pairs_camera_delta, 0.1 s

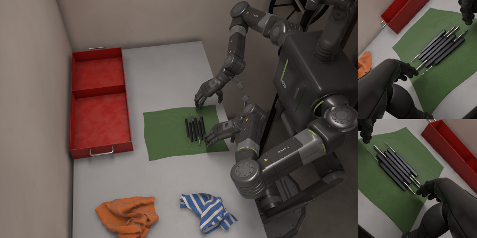R 142 -69 1565, 0 62 79, -94 28 -21, 85, tips 15 -2 124, 21 96 125, 4 100 125, -13 100 121, -27 98 106. L 175 88 1441, 0 62 79, 100 3 -1, 86, tips 15 2 124, 21 -97 126, 4 -100 125, -13 -100 121, -28 -100 104. Base. Camera 1234, 0 -62 -79

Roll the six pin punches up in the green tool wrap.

R: position x=+2 y=+1 z=+2 grip=-22 thumb thumb_x=+0 thumb_y=+14 thumb_z=+0 index index_x=+0 index_y=-13 index_z=+0 middle middle_x=+0 middle_y=-12 middle_z=+0 ring ring_x=+0 ring_y=-13 ring_z=+0 little little_x=+0 little_y=-11 little_z=+4 | L: position x=+1 y=+2 z=+2 grip=-19 thumb thumb_x=+0 thumb_y=-13 thumb_z=+0 index index_x=+0 index_y=+8 index_z=-1 middle middle_x=+0 middle_y=+12 middle_z=+0 ring ring_x=+0 ring_y=+12 ring_z=+0 little little_x=+1 little_y=+5 little_z=+2 | base forward=+0 left=+0 turn_left=+0.0
